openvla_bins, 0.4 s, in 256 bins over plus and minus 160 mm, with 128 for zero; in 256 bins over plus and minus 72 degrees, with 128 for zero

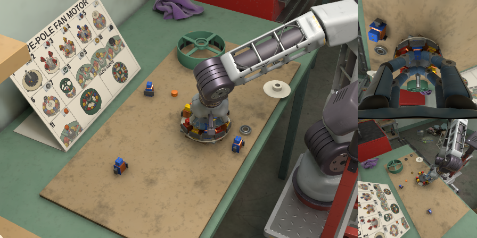R 79 1 1319, 0 37 93, -100 3 -1, 9, tips 19 -11 147, 18 13 146, -18 5 144, -18 -6 144. Base. Camera 1005, -1 -72 -70

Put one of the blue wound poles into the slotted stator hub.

128 132 132 128 128 128 0 128 124 130 128 134 131 128 131 130 128 125 129 128 128 128
